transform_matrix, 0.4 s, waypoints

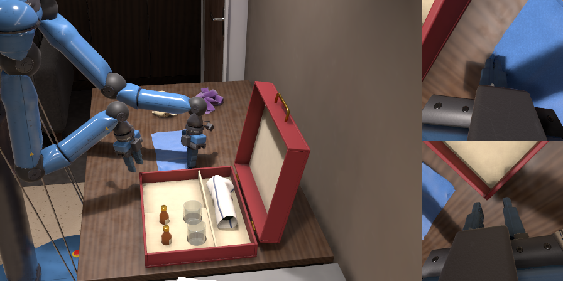R 374 -103 102, 20 6 -98, -57 -81 -16, 34. L 581 3 20, -12 -22 -97, -50 85 -13, 2. Base. Camera 420 -1666 1172, 12 84 -53, 99 -13 1
right matrix: 0.798 -0.568 0.200 0.374 -0.588 -0.807 0.057 -0.103 0.129 -0.163 -0.978 0.102; gripper: 0.034
left matrix: -0.857 -0.502 -0.116 0.581 -0.471 0.855 -0.218 0.003 0.209 -0.132 -0.969 0.020; gripper: 0.002
base: 0.000 0.000 0.000

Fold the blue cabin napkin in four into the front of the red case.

right matrix: 0.798 -0.568 0.200 0.374 -0.588 -0.807 0.056 -0.103 0.129 -0.162 -0.978 0.102
left matrix: -0.904 -0.385 -0.186 0.581 -0.311 0.891 -0.331 0.003 0.293 -0.241 -0.925 0.027; gripper: 0.000
